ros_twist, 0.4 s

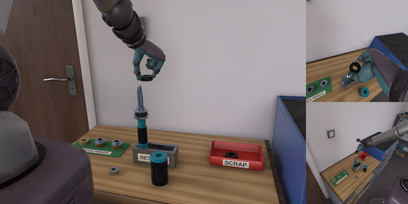R 603 -16 319, 26 27 -93, 71 -70 0, 22, tips 15 21 124, 15 72 125, 6 45 63, -10 43 55, -22 42 51. Base. Camera -117 -279 466, 90 31 -30, 31 -95 -5

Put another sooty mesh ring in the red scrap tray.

twist: {linear: {x: 0.067, y: -0.205, z: -0.088}, angular: {x: 0.00, y: 0.01, z: -0.56}}
gripper: {position: 0.007}
thumb: {thumb_x: 0.000, thumb_y: 0.000, thumb_z: 0.000}
index: {index_x: 0.000, index_y: 0.000, index_z: 0.000}
middle: {middle_x: 0.000, middle_y: 0.000, middle_z: 0.000}
ring: {ring_x: 0.000, ring_y: 0.000, ring_z: 0.000}
little: {little_x: 0.000, little_y: 0.000, little_z: 0.000}
cmd_vel: {linear: {x: 0.000, y: 0.000}, angular: {z: 0.000}}
